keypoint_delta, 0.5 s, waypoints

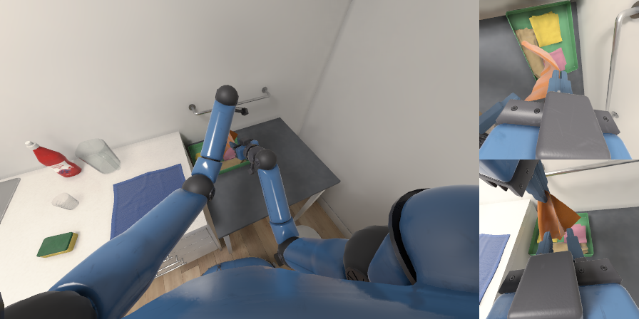R -18 530 507, -48 43 76, 84 0 54, 30. L -93 496 578, -23 90 37, 3 -37 93, 4. Base. Head -10 52. Camera 1596, 0 79 61, 100 0 0

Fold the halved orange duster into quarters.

R487505523502503498502504498 L501500500500502495500498504
